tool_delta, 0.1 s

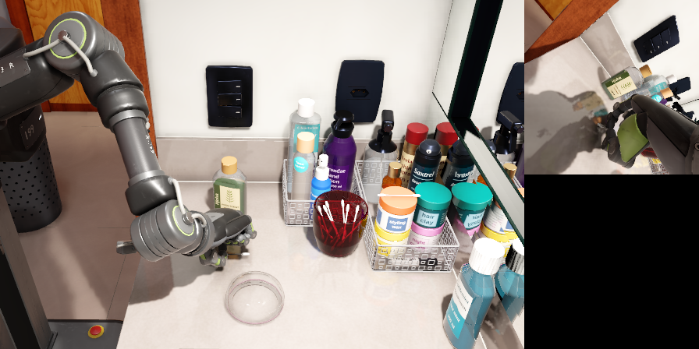R -48 617 643, 31 95 10, 31 -20 93, 0, tips 18 36 98, 24 50 100, 6 50 71, -12 46 64, -26 44 58. Camera 630, 1 58 82, 100 -1 0

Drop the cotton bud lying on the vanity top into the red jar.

R498502490500500500501t500501500i500500500m500500500r500499499l500500500
